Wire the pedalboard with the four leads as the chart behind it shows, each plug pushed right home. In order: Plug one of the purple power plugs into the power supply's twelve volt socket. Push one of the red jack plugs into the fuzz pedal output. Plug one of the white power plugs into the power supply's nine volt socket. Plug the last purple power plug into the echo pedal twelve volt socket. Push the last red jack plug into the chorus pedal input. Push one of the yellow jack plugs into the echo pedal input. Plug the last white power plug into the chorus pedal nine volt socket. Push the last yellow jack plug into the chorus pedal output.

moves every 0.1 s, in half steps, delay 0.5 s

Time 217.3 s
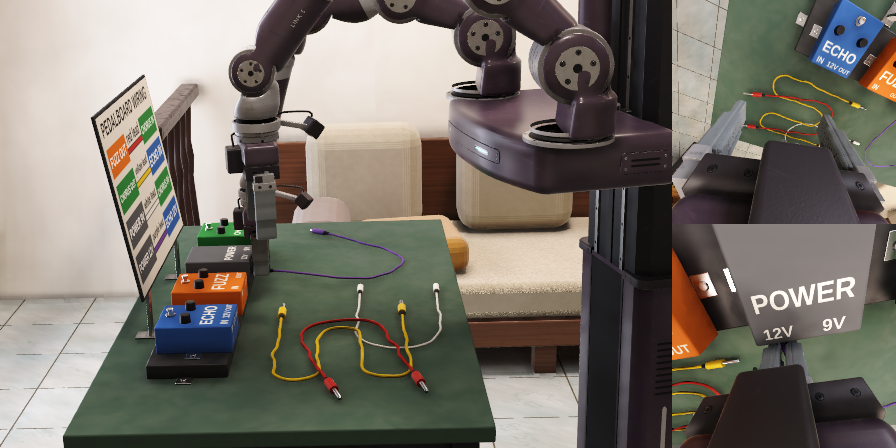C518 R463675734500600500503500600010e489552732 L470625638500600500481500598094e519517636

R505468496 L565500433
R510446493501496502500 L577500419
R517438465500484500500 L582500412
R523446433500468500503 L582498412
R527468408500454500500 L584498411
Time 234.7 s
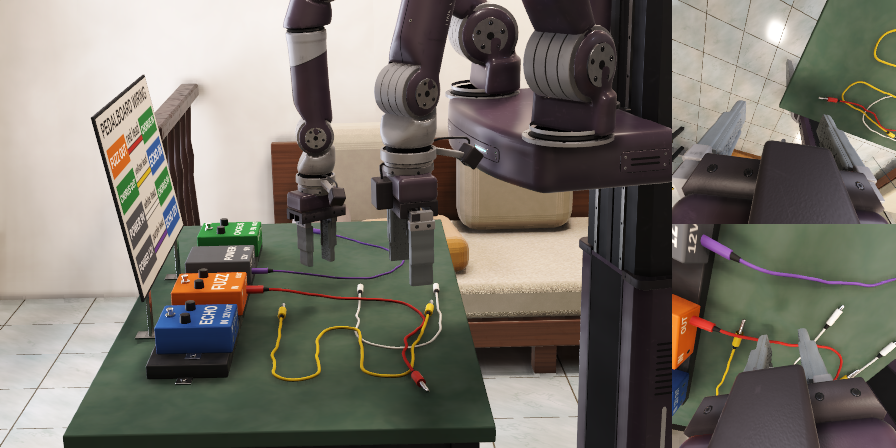C518 R493666721499600500588501548036e495538721 L520625584500600500481500598094e545504604

hold
hold
hold
R501500502
R501502502500500500486
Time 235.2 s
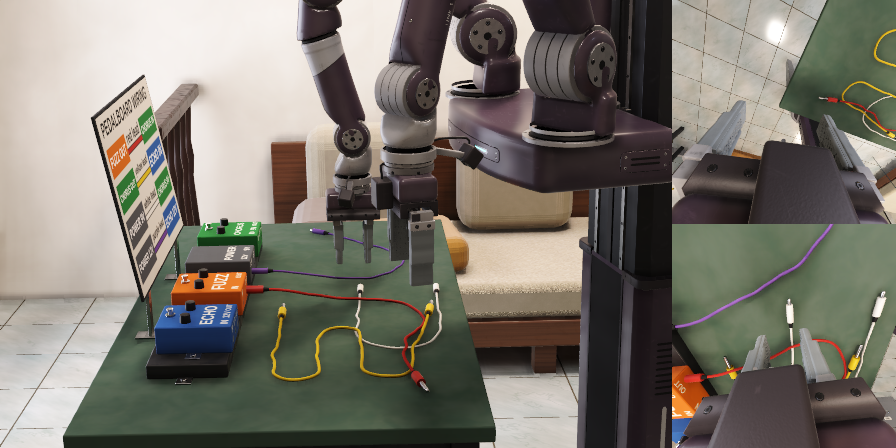C518 R507668726499600500600501498040e496541727 L520625584500600500481500598094e545504604

R504522505
R506546508499502498497
R505556506
R504550505
R502538503501500502500
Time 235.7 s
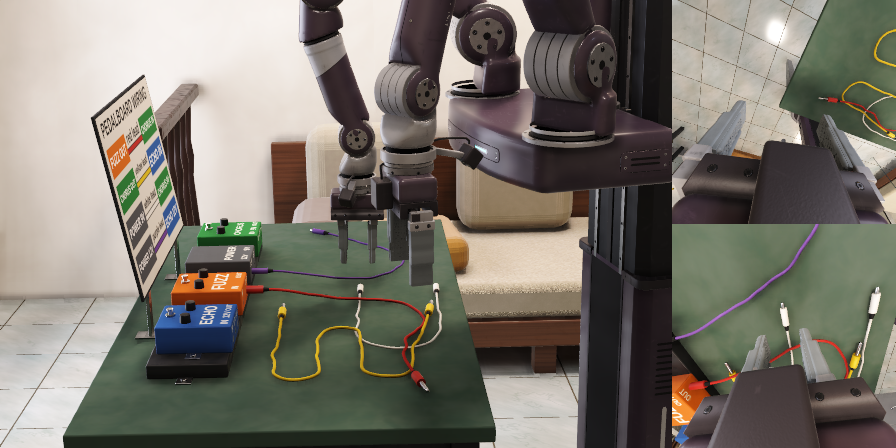C518 R508668727499600500600501495026e496542727 L520625584500600500481500598094e545504604

R503526500
R503516500
R500508500
R501504502
hold
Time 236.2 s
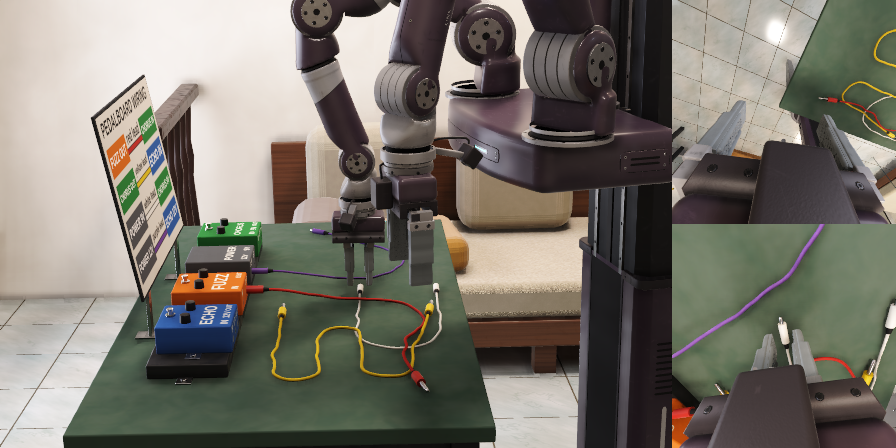C518 R509681728500600500600500494023e493555729 L520625584500600500481500598094e545504604

hold
R501500502500500500477
hold
hold
hold
hold
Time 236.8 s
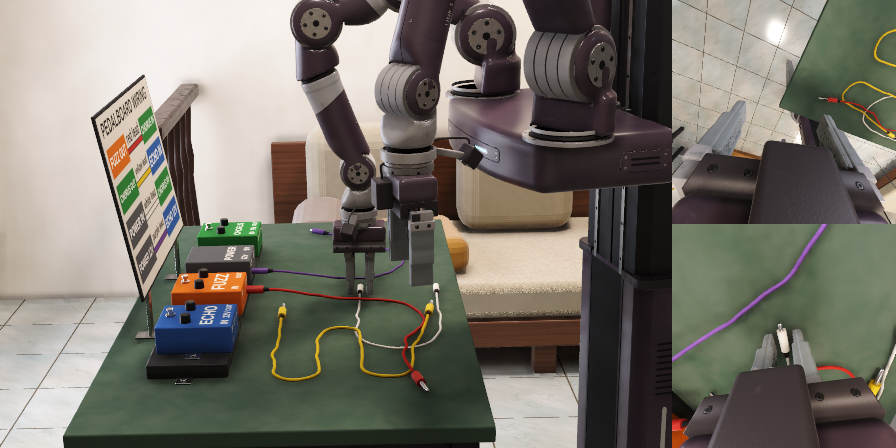C518 R509684728500600500600500494023e493558729 L520625584500600500481500598094e545504604

hold
R500472500
R497444500500494500500
R486434501500474500500
R473440500500452500500
R464458502502438499500
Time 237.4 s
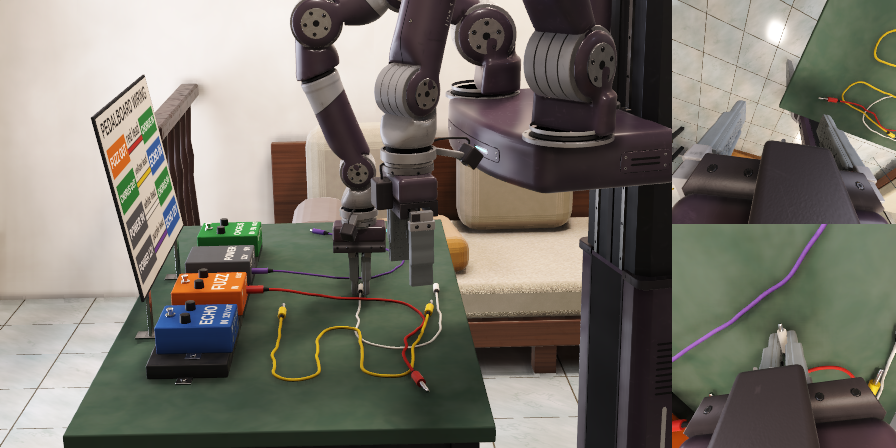C518 R509684728500600500600500494010e493558729 L520625584500600500481500598094e545504604

R458476501502432499500
R456484500500430500500
R456486500500430500500
R457490502500432500500
R454494502500432500500
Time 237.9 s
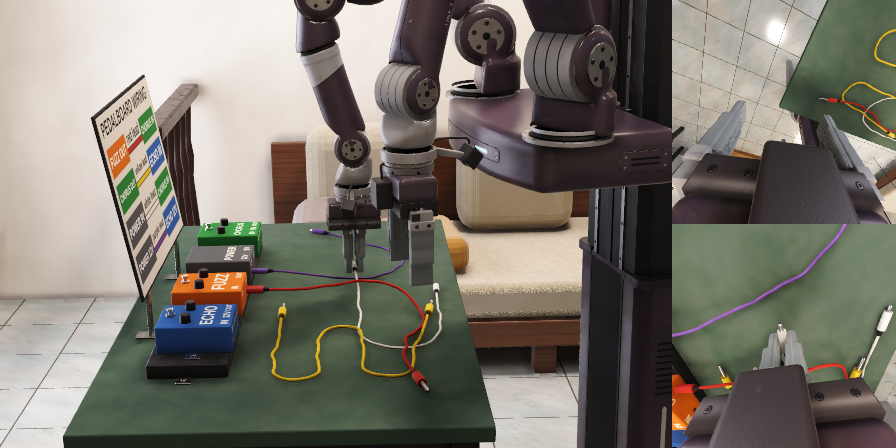C518 R504670728499600500598501518010e495543728 L520625584500600500481500598094e545504604

R451500501500432500500
R448504501500432500500
R448506501501436502500
R451510501501442502500e486516498
R461510501500454500500e490518500
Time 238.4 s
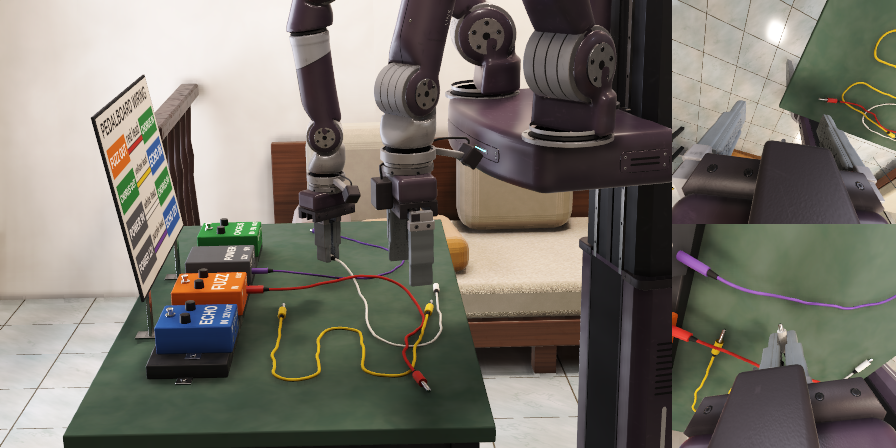C518 R492667728500600500567500574010e495539728 L520625584500600500481500598094e545504604

R473506500500468500500e493514500
R487502499498484501500e496508501
R498500501498494501500e498504501
Re500502500
hold
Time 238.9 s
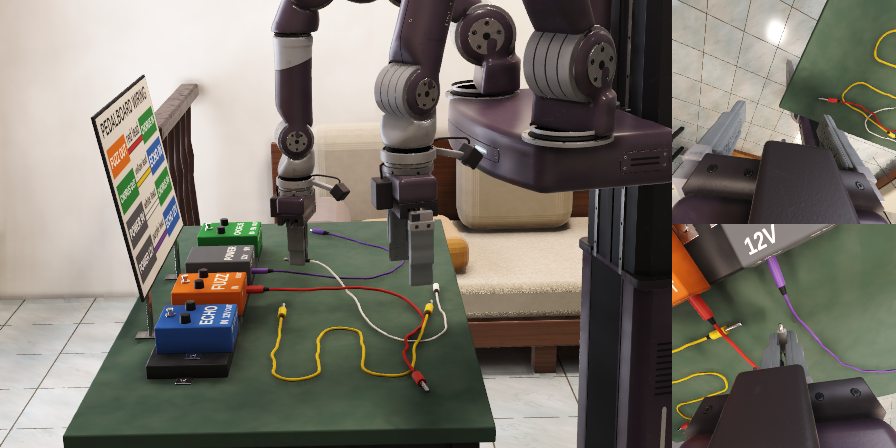C518 R479669728500600501514499599010e491543728 L520625584500600500481500598094e545505604

hold
hold
R495500526
R489500553
R485502571
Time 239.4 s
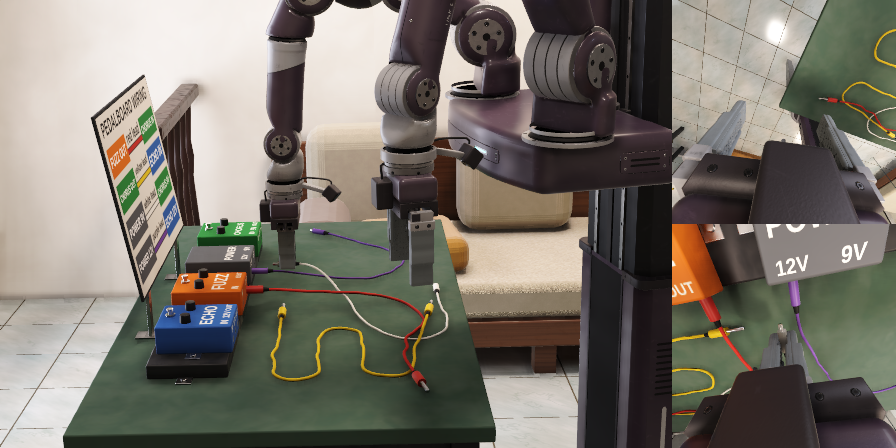C518 R476670728500600500503500600010e491544728 L520625584500600500481500598094e545505604

R486504575503500500500
R484514559
R482524536
R482516516
R481504504
R483498500
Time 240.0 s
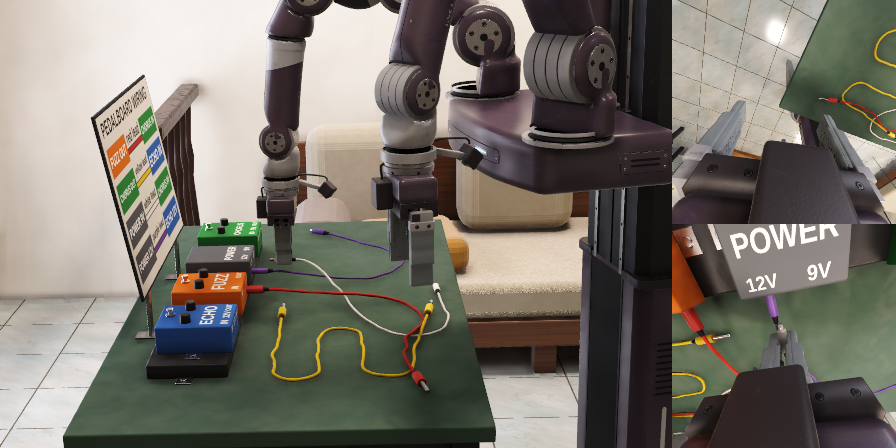C518 R473671739500600499503501600010e491546739 L520625584500600500481500598094e545505604

R481498501
R478498501
R476498501
R471494501
R474494502
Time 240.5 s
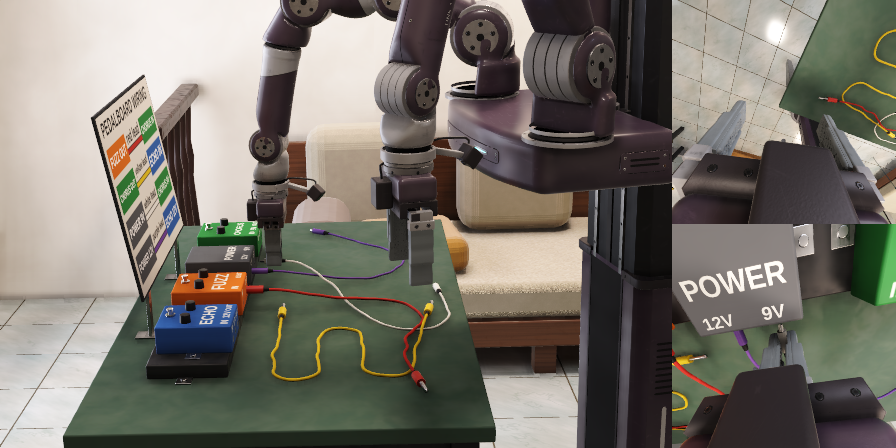C518 R468674746500600501503499600010e490550741 L520625584500600500481500598094e545505604

R484494502
R496494501
R498494501
hold
R497494500500500503500
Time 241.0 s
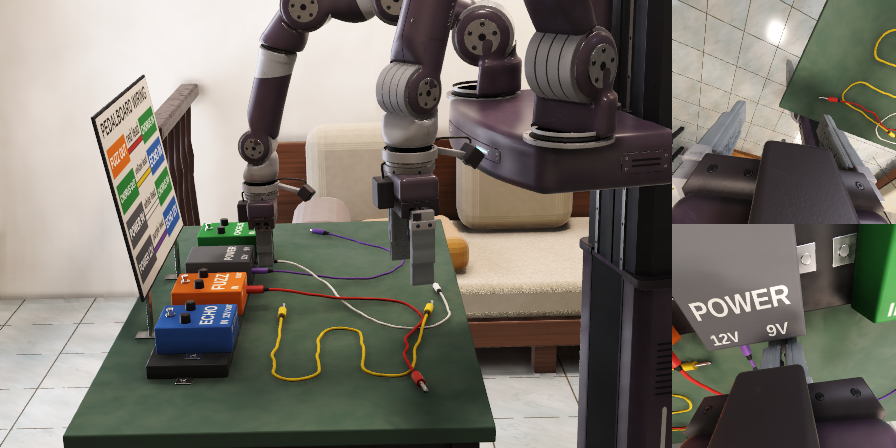C518 R465675746503600500503500600010e489553741 L521625584500600500481500598094e545505604

hold
hold
R486494501
R477494502
R471494501
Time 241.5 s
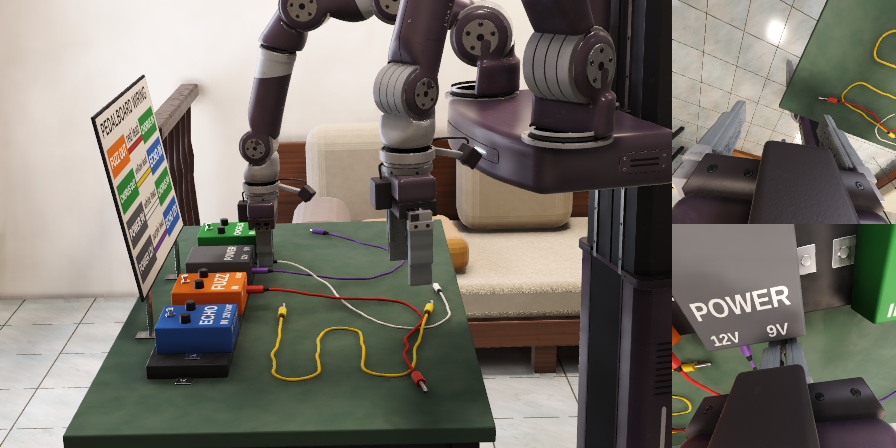C518 R465675746501600501503499600010e489552741 L520625584500600500481500598094e545505604

R470494502
R488494501
R503494500
R506494501
hold
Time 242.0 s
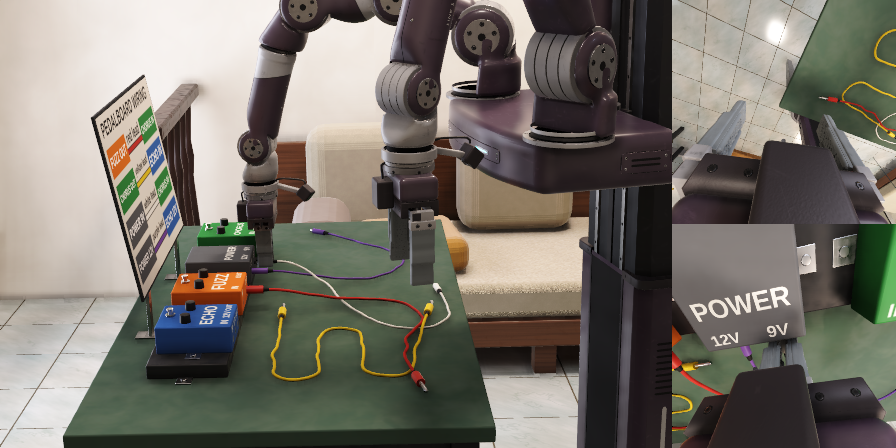C518 R465675746503600500503500600010e489553741 L521625584500600500481500598094e545505604

hold
hold
R504496499
hold
hold
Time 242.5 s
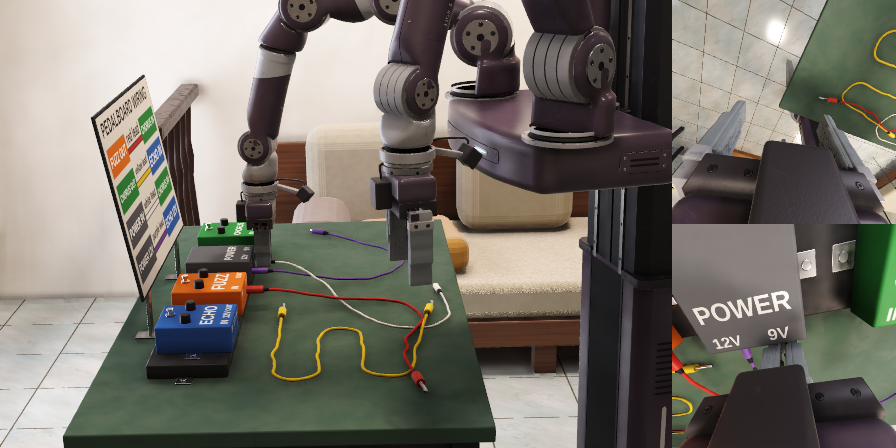C518 R464675746501600500503500600010e489552741 L520625584500600500481500598094e545505604

hold
R503498500
hold
hold
hold
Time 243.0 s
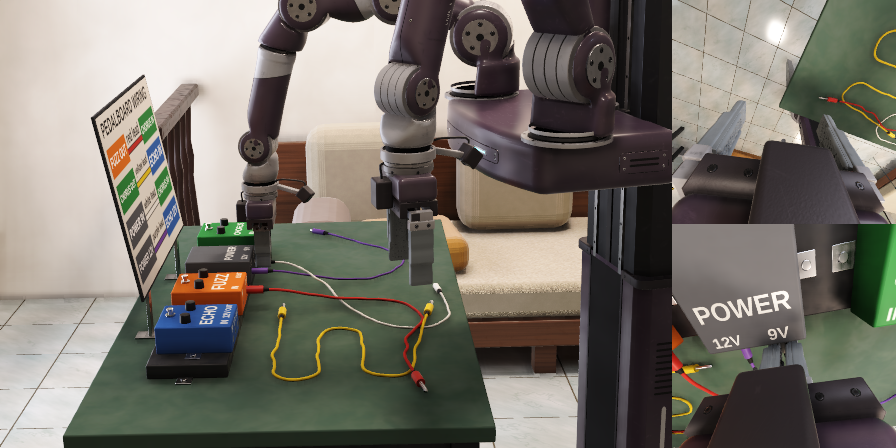C518 R464675746500600500503500600010e489552741 L520625584500600500481500598094e546504604

hold
R503498500
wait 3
R503498500500500500511
hold
hold
R500498500
R503484500
R507452500
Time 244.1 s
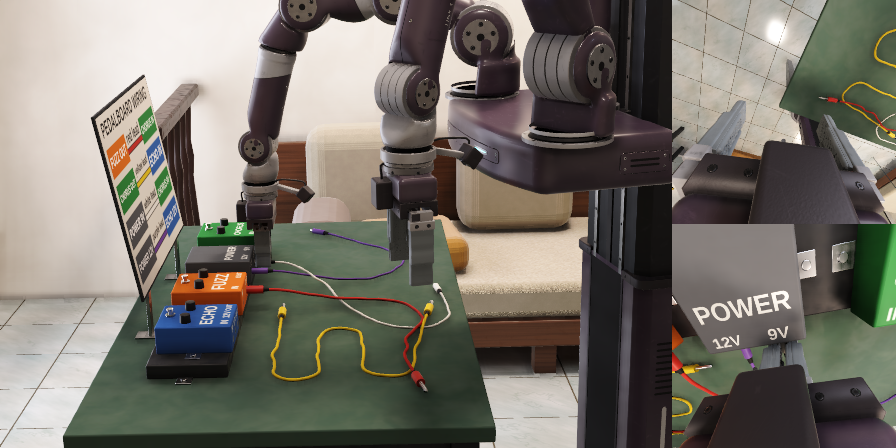C518 R464675746500600500503500600010e489552741 L520625584500600500481500598094e545505604

R513434518500504500500
R526440555500510500503
R535458588500518500505
R539486610500522500500
R539504620500524500504
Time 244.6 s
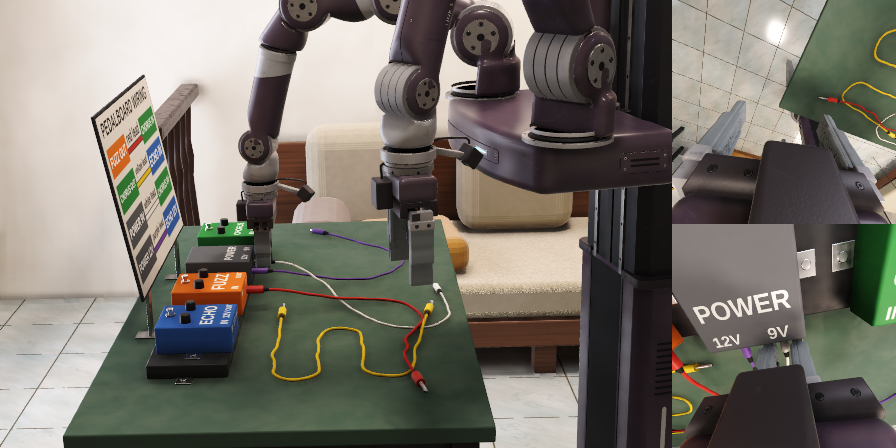C518 R464672746500600500503500600021e490548741 L520625584500600500481500598094e545505604

R540510622502524499500
R542508621502526499503
R543508622502526499500
R544508621502524499503
R543508620502524499500
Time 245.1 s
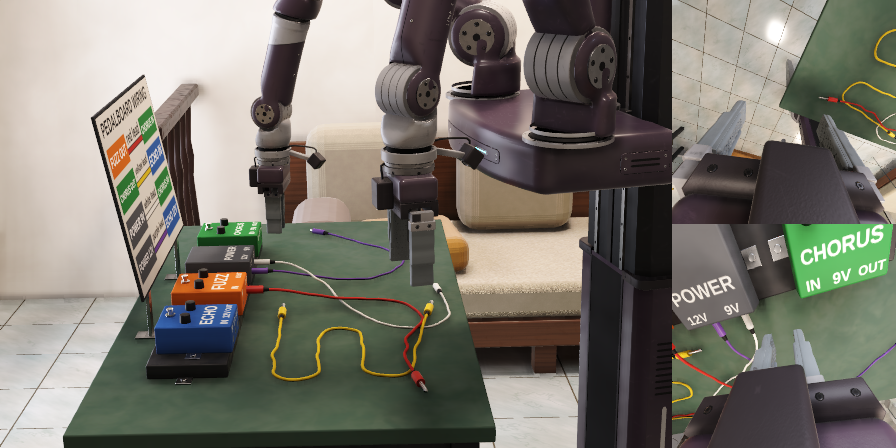C518 R471662766500600500517500599030e498541758 L520625584500600500481500598094e545505604

R540508619503524500503
R540508615503522500500
R536508600503520500500
R529504573503516500500
R519502546503510500500
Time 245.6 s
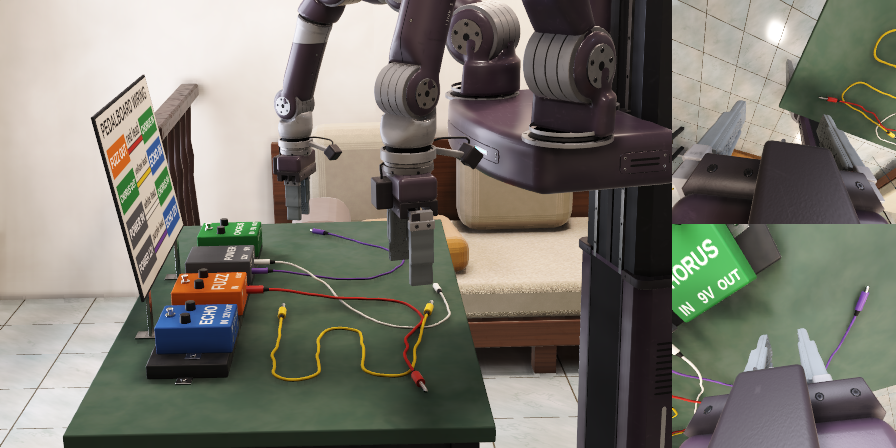C518 R482665797500600499538501592036e508547778 L520625584500600500481500598094e545505604

R508500521
R504498505
hold
hold
hold
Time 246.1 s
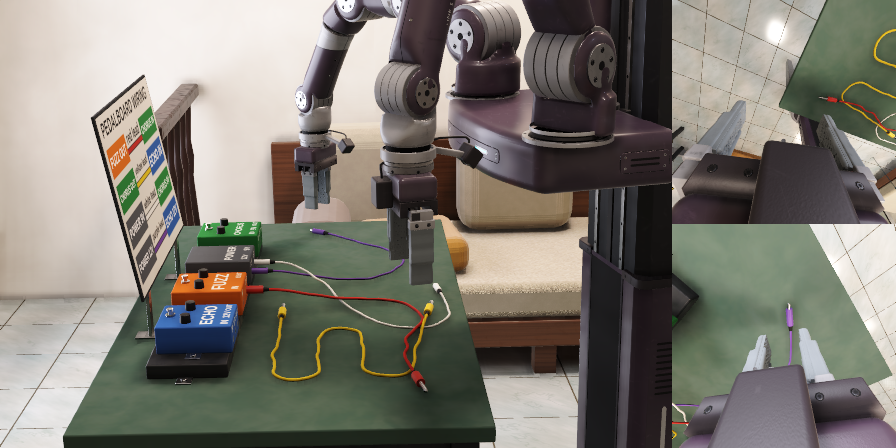C518 R490667822500600500554500584039e517555789 L520625584500600500481500598094e545505604

hold
R502498496
hold
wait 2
R501526492500506500488
R502554486497510500485
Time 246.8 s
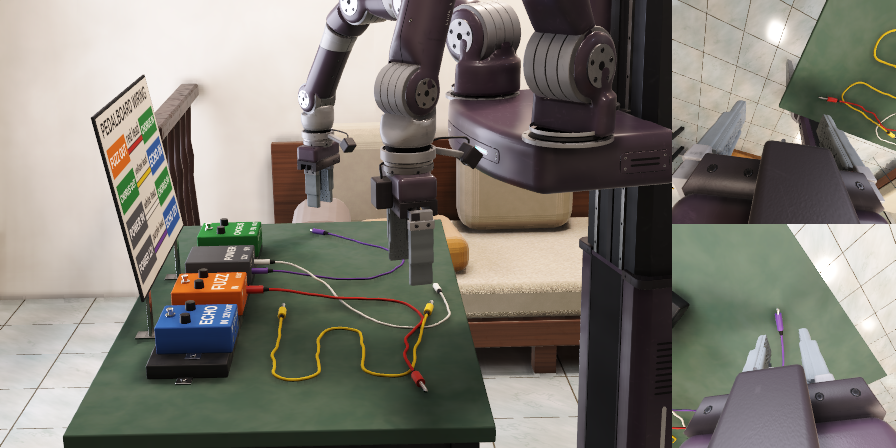C518 R490667824500600500555500584039e517555789 L520625584500600500481500598094e545505604

R502560489498510501500
R501550494
R502540496
R502526496
R502514499
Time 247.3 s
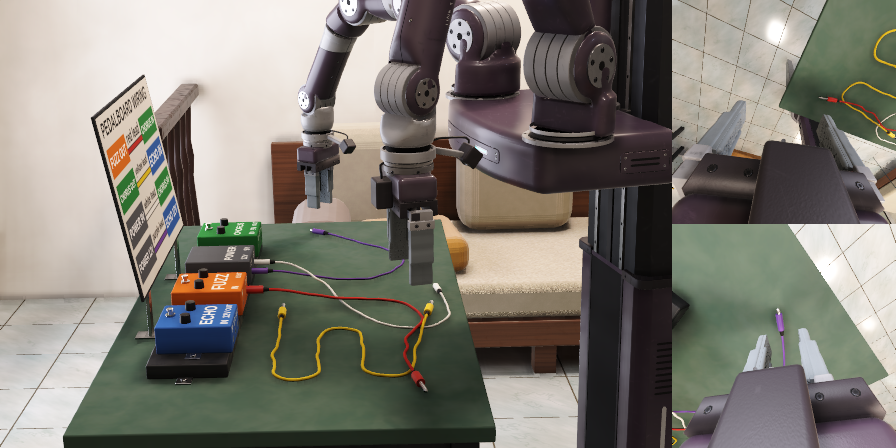C518 R490672823500600500557500582024e516560789 L520625584500600500481500598094e545505604

R502506499
hold
hold
R503498500502500499476
hold
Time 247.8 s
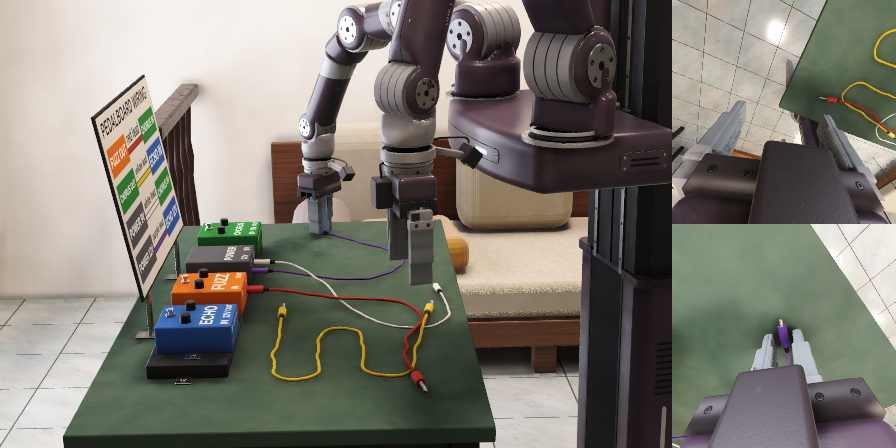C518 R490683822500600499559501580024e516570789 L520625584500600500481500598094e545505604

R502498499500500500500
hold
hold
hold
R502466496
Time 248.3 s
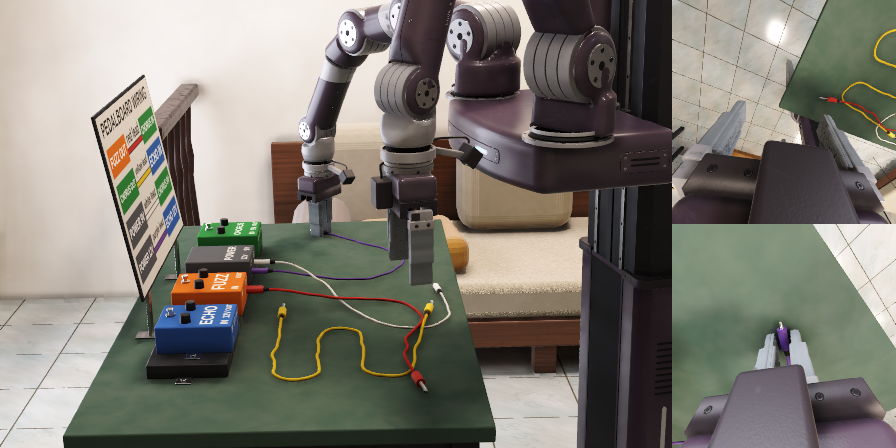C518 R490684822500600500559500580010e516570789 L520625584500600500481500598094e545505604

R502436486
R498430450500494500500
R498446410499488498500
R496464384499486498500
R494480373497484500500
R494488373497482500500
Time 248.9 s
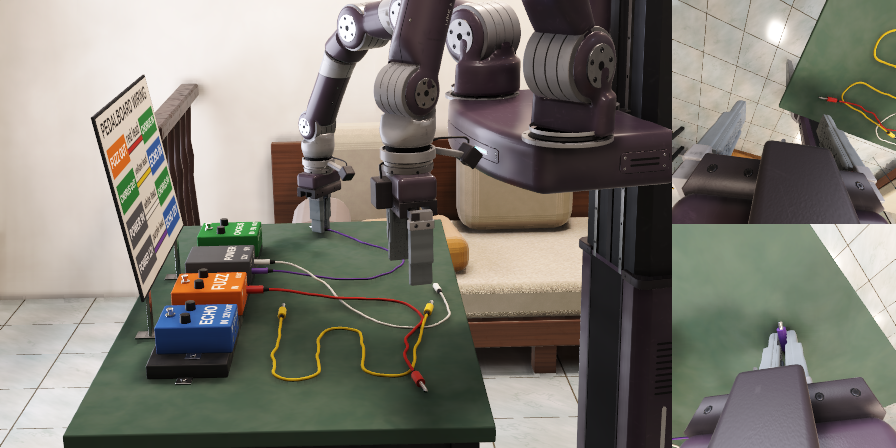C518 R490678821500600500559500580009e515563789 L520625584500600500481500598094e545505604

R496488369497482500500
R497488371497484500500
R496490369497484500500
R494490370498484501500
R494492370498484501500
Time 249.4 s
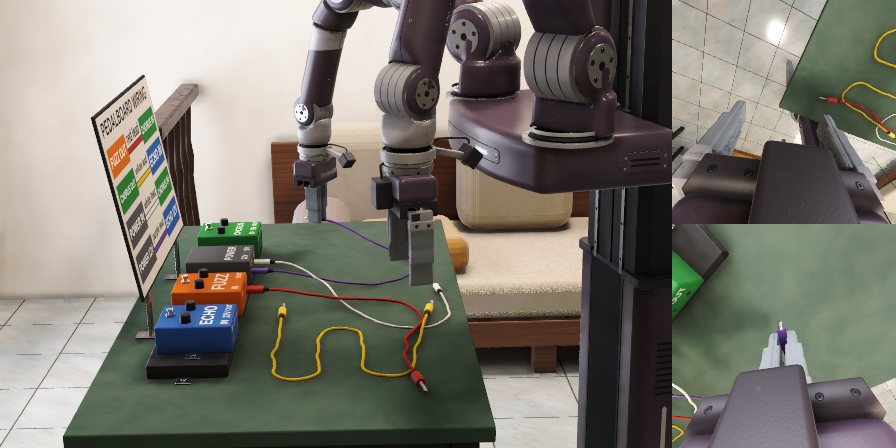C518 R488669792500600501548499588009e508546775 L520625584500600500481500598094e545505604

R491494370497484500500
R489494369499484498500
R485496372499484498500
R484498373500486500500
R481498373498486501500
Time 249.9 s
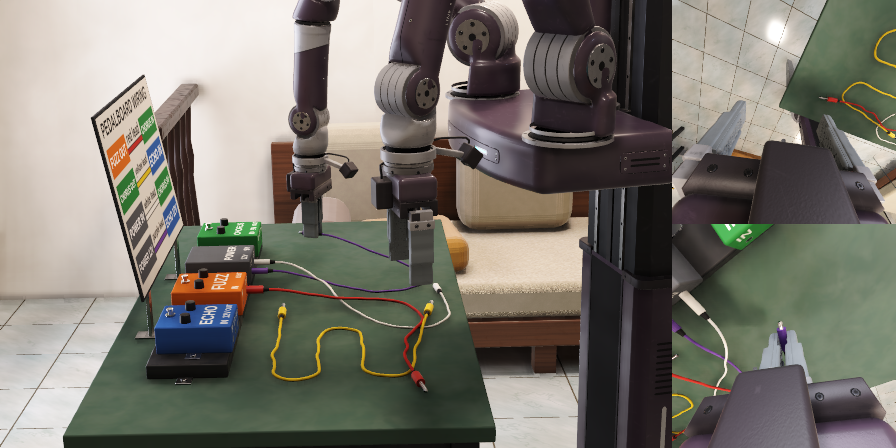C518 R487667758500600500535500594009e499540754 L520625584500600500481500598094e545505604

R478498372498486501500
R478498372499486498500
R476500373499486498500
R475502372500488500500
R478504372498488501500
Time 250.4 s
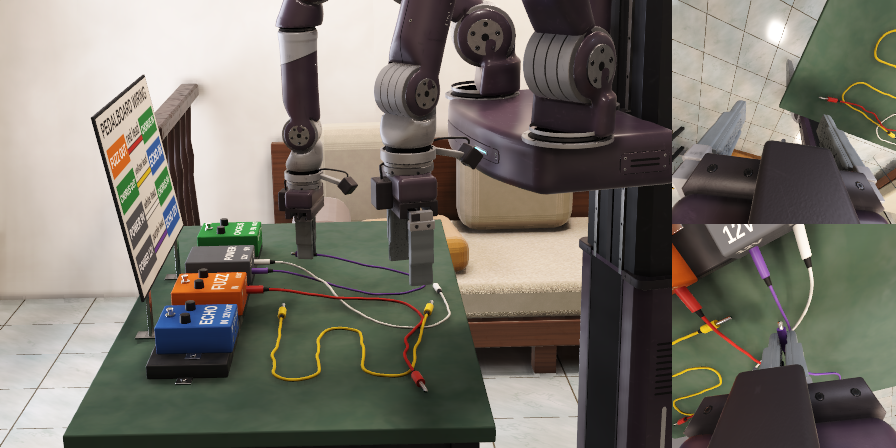C518 R484666724500600500522500598009e493539725 L520625584500600500481500598094e545505604

R479504377498488501500
R481506390497490500500
R485504412497492500500
R489504438496494501500
R496502471
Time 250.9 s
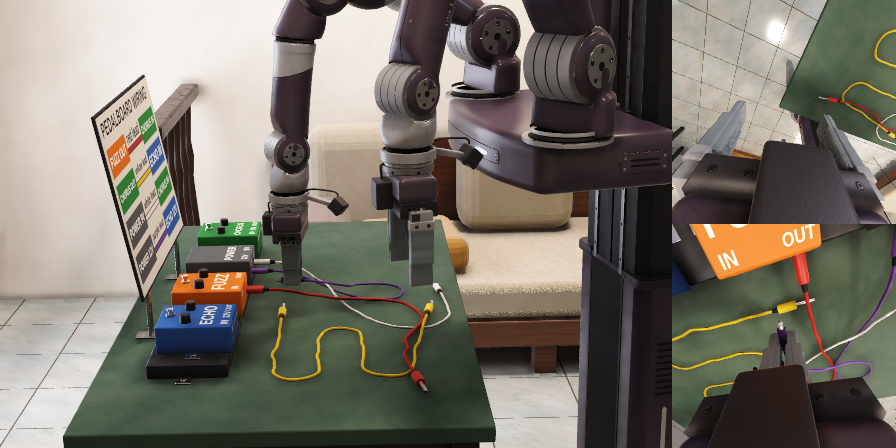C518 R478667691500600501510499599009e496543698 L520625584500600500481500598094e545505604

hold
hold
R501498502
hold
hold
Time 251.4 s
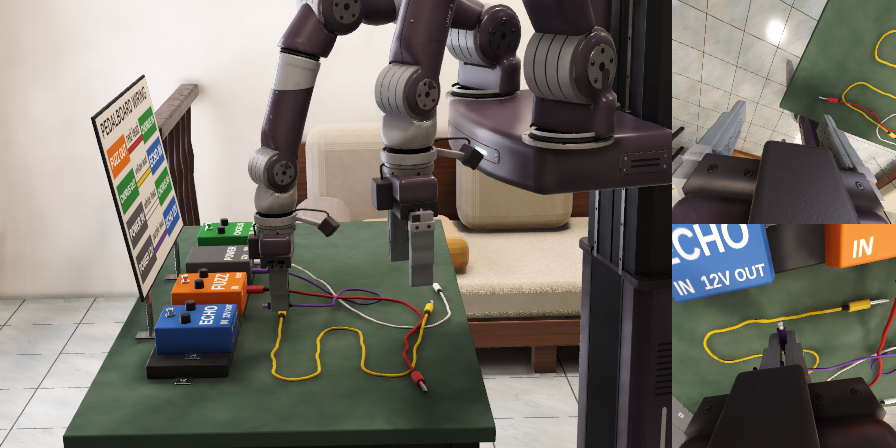C518 R474669671501600500504500600009e499548687 L520625584500600500481500598094e545505604

hold
hold
R501498504
hold
hold
hold
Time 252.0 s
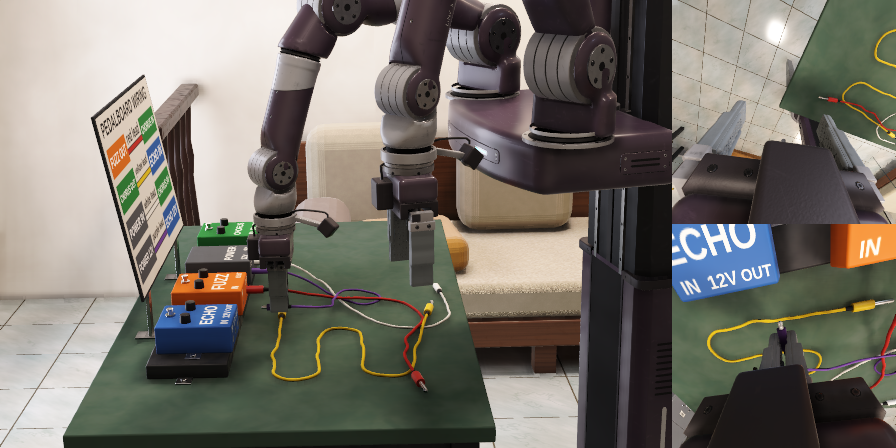C518 R474669670500600499504501600009e499548687 L520625584500600500481500598094e545505604

R491504477501500502500
R478512454
R473524450501498502500
R473530460
R476522481
R478508497
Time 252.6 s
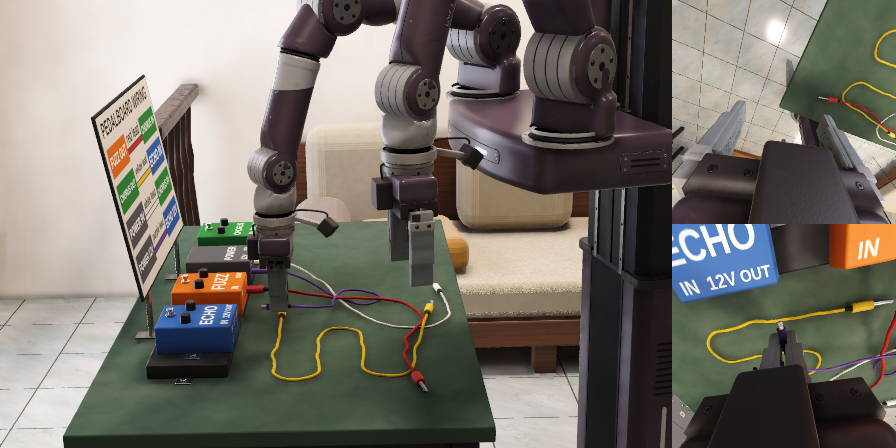C518 R473669669500600500504500600009e500549686 L520625584500600500481500598094e545505604

R478498504
R480498503
R477498502
R475498503
R472500503
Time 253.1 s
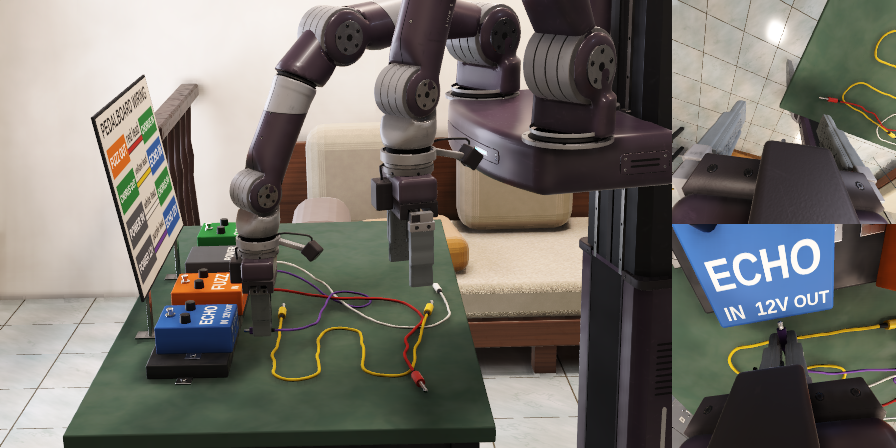C518 R466675660500600500503500600009e499560683 L520625584500600500481500598094e545504604

R472500503
R487500502
R501500502
R504500502
hold
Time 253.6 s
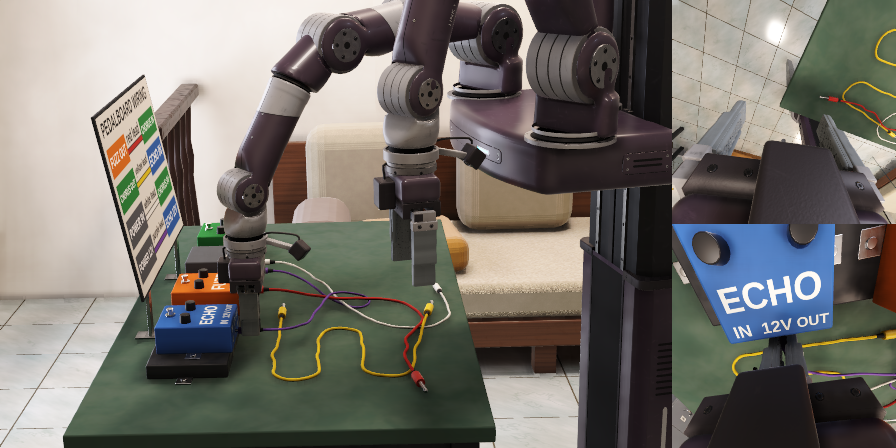C518 R462675661501600501503499600009e498563684 L521625584500600500481500598094e545505604

hold
hold
R502500503500500500511 L523498483
R502494503 L542498462
R504472502 L561498441
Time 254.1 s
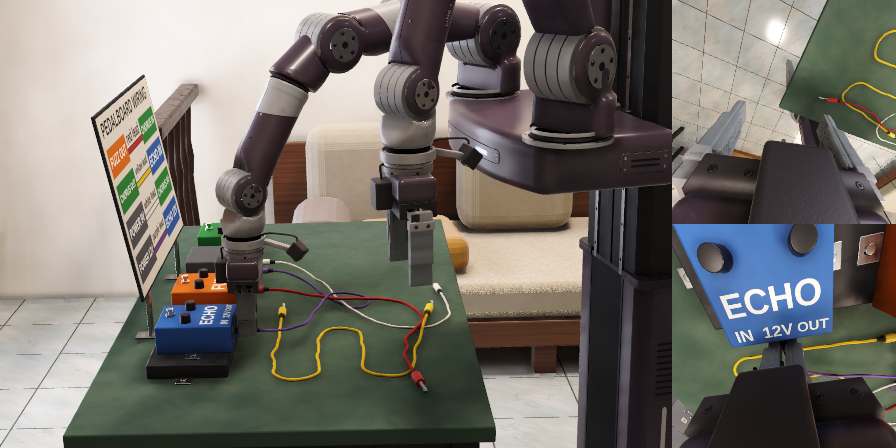C518 R461675661499600500503500600009e498562684 L520625584500600500481500598094e545505604

R510448497500496500500 L574498426
R532438486502480499500 L581498418
R555444474502462499505 L581498418
R576468464500446500500 L579498422
R585494457500436500500 L571498431
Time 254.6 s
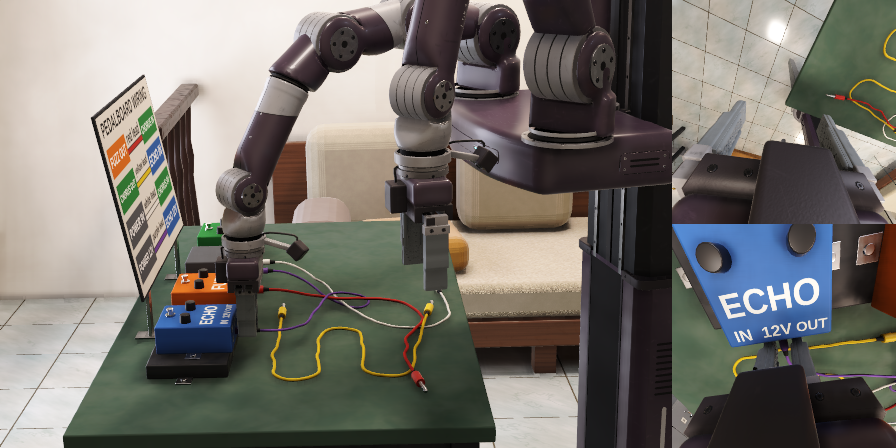C518 R462673661499600500503500600020e498560684 L527625576500600501481499598094e550505599

R588508455502432499500 L554496445
R588508455500432497505 L539496462
R590508457500432497500 L521498482
R588508455499432498503
R590510454500432500500
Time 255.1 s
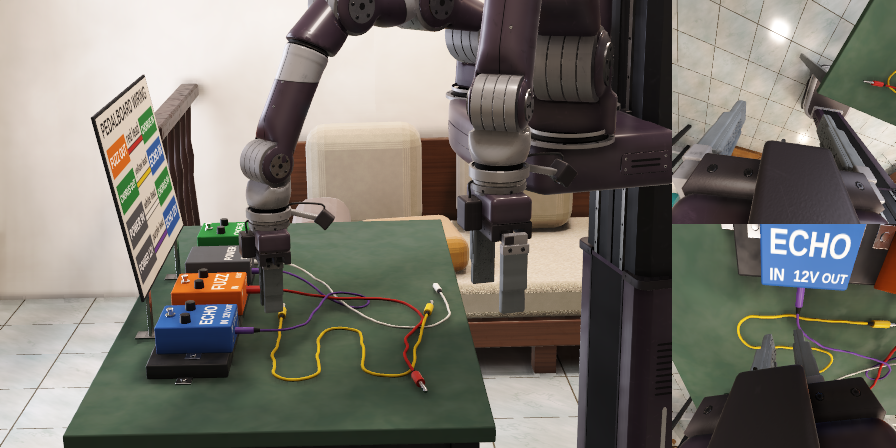C518 R476663653499600500466499594025e506546678 L548625555499600501481499598094e563507588

R590508454500432500503
R590508454499432498500
R588508455500432497500
R584506458500438497500e553506461 Le500502500
R574506463499444498504
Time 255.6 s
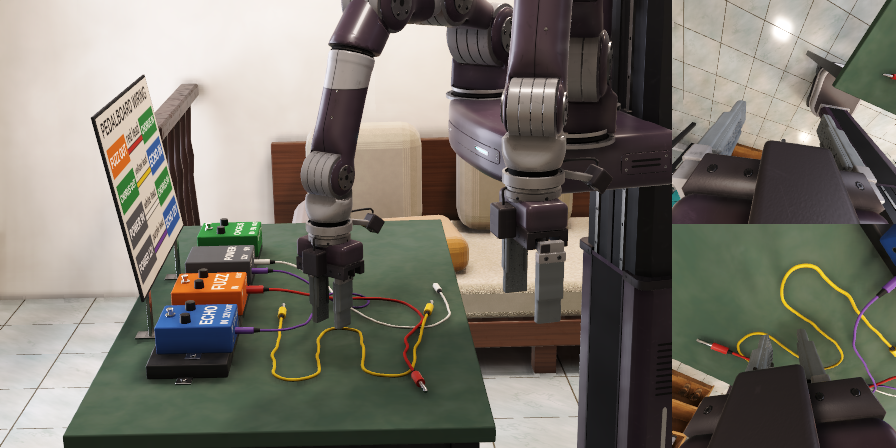C518 R500665641499600501417499556033e519545666 L553625550500600500481500598094e565508585

R559506472499456498500
R540504480500468500500
R520500490500484500500
hold
hold
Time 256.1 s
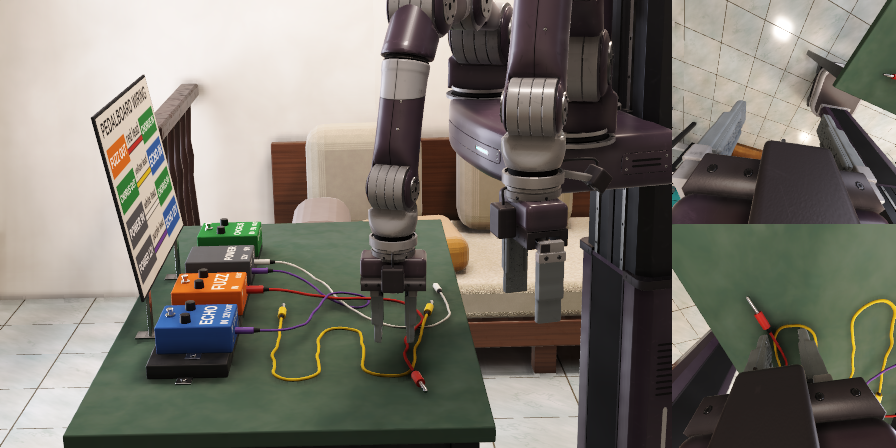C518 R522668629500600501400500500040e534547656 L553625550500600500481500598094e565508586

hold
hold
R499526513497496500488
R497552520497494500486
R497558517497494500500
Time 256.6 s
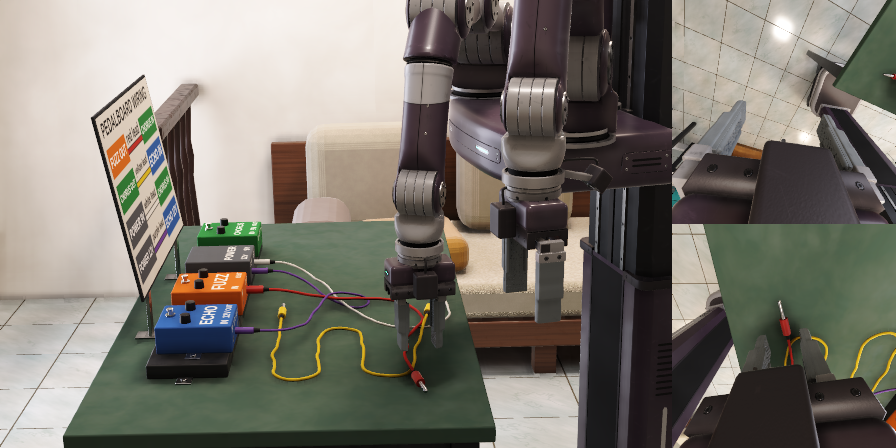C518 R527668626500600501401500485040e538548655 L553625550500600500481500598094e565508586

R497548510
R500538507 L501498502
R502528503
R501514502
R501506502
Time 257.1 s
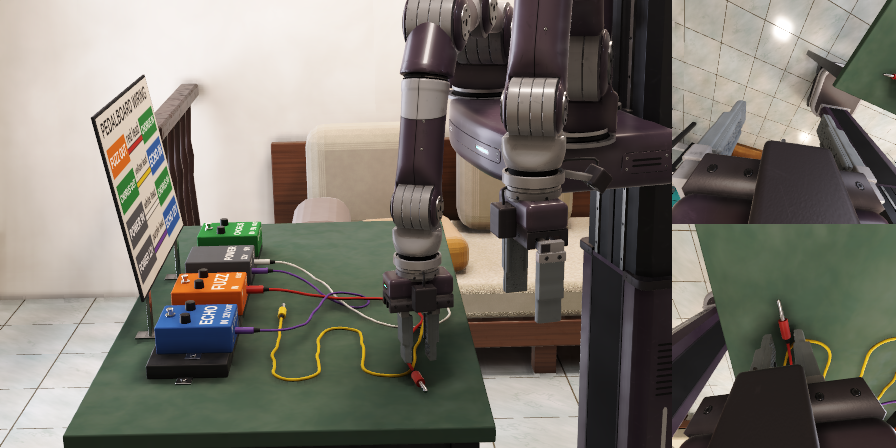C518 R526677628500600500402500482026e536555654 L553625550500600500481500598094e565508586

R501502502
hold
R501498502500500500474
hold
hold
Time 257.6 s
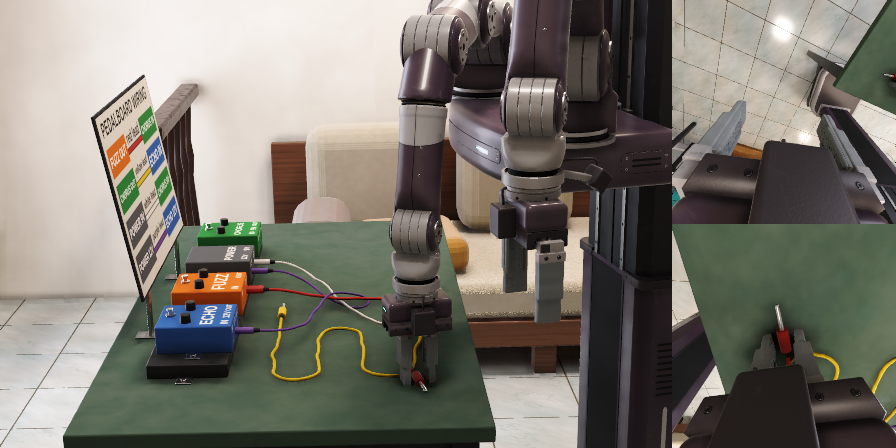C518 R526684629500600500402500481026e536561654 L553625549500600500481500598094e565508586

hold
hold
hold
R501470504
R497442512500504500500
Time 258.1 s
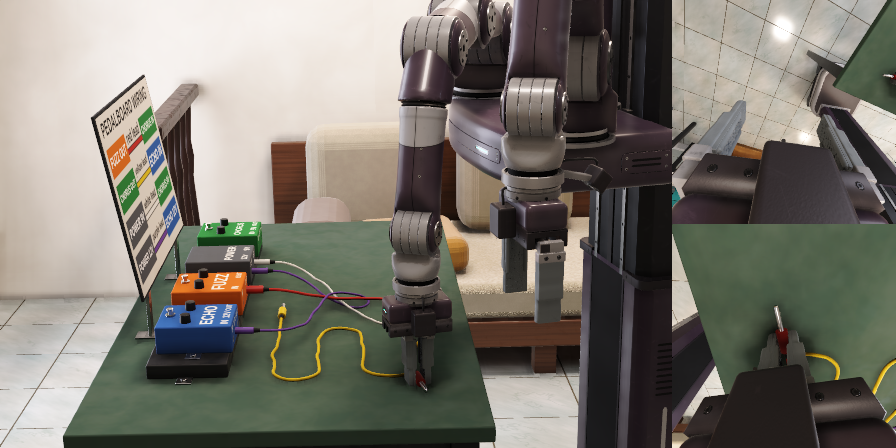C518 R526684629500600500402500481013e536561654 L553625550500600500481500598094e565508585

R484434546500520500500
R470446581500536500500
R460466604502546499500
R457482614502552499500
R456490616502554499500
R455492618502554499500e446486572 Le499502496
R456492619502554499500e456492592 Le499500496
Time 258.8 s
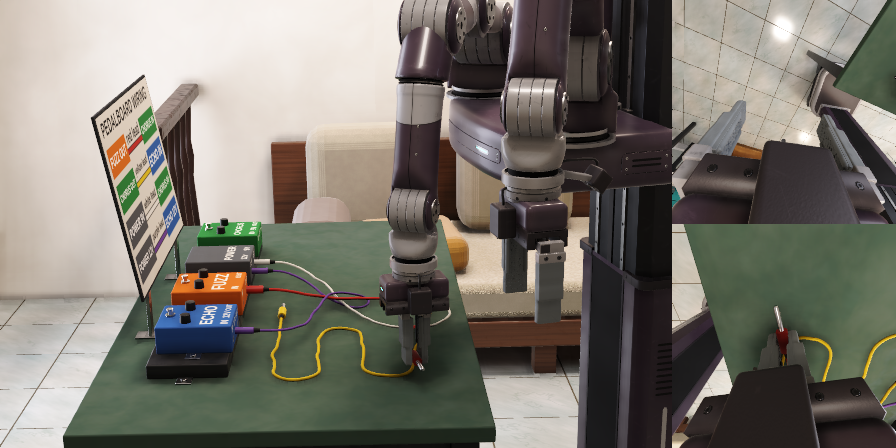C518 R524673635500600498400500491013e532547658 L553625549500600500481500598094e565508585

R458492622500554500500e461492598 Le499500496
R460494624500552500500
R460498624500550500500
R461500623502548499500
R461502623502550499500
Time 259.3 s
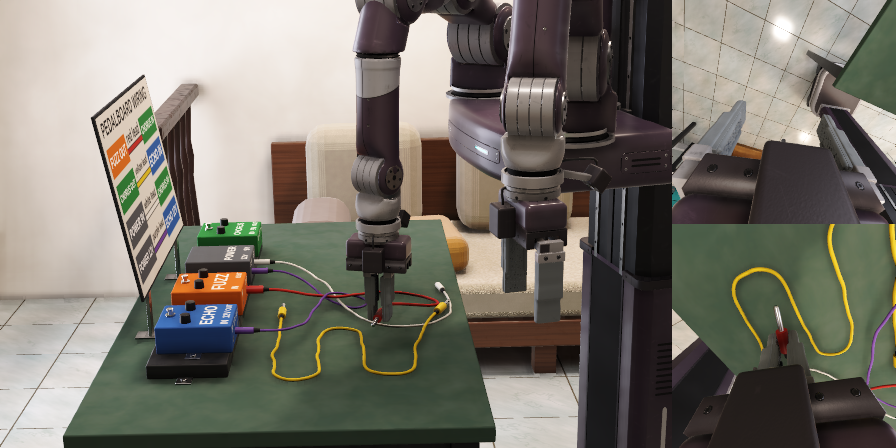C518 R511669664500600499407500538013e518542676 L553625549500600500481500598094e565508585

R458504622503548500500e444500586 Le499500498
R460504621501546502500e444500586
R462506620501544502500e441502588 Le500500500
R461508623503544500500e443506591 Le501502502
R460508621503542500500
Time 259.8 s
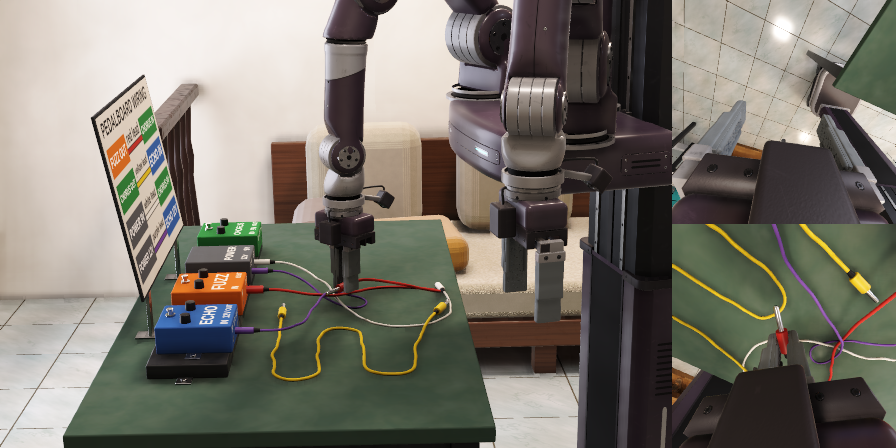C518 R499667694501600499435502576013e510541704 L553625550500600500481500598094e565508585

R459508617503540500500
R464510610503538500500
R469512602503534500500
R476510579503526500500
R484506559503520500500
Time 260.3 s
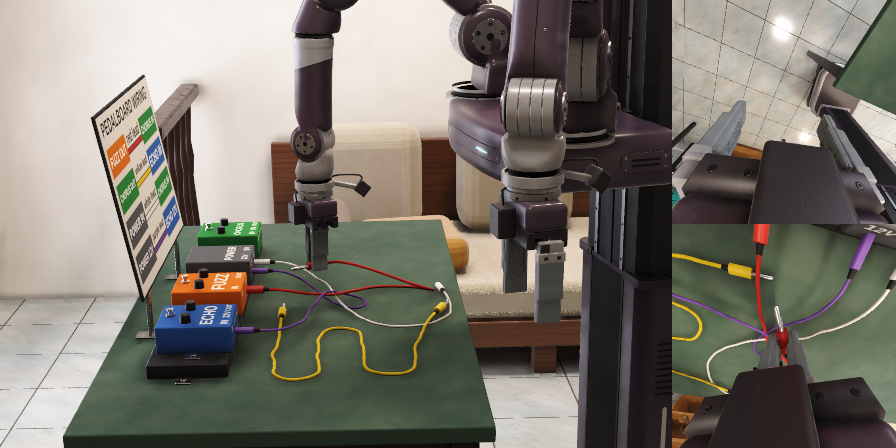C518 R487668725500600498471502596013e498542729 L553625550500600500481500598094e565508585

R492502530
R498500511500504500500
hold
hold
hold
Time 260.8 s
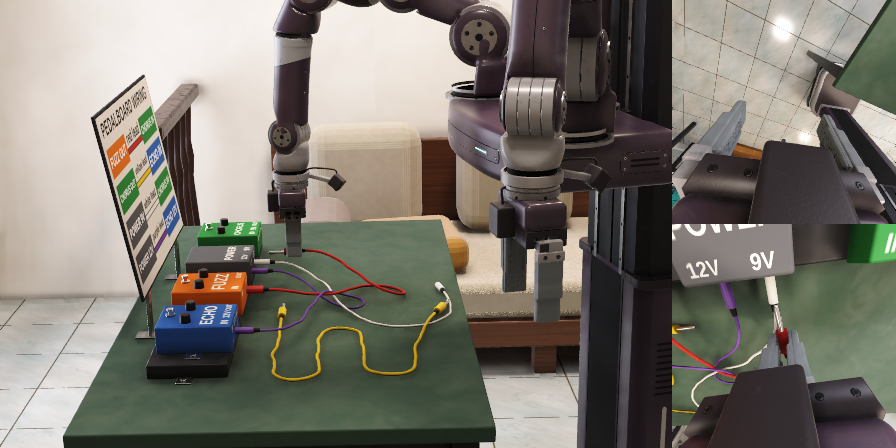C518 R477671750500600499500501600013e493545747 L553625550500600500481500598094e565508585

R501498502
R500498510
R498498534
R497500557501500502500
R496500572
R493504572
